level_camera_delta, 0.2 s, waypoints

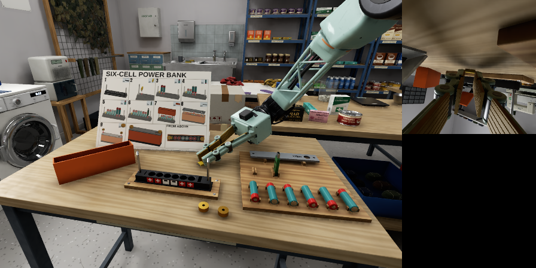R 20 332 590, -79 34 -51, 55 2 -83, 17. Base. Camera 363, 0 40 92, 100 -1 0

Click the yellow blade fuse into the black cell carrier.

R494480495513496500483 B500500500
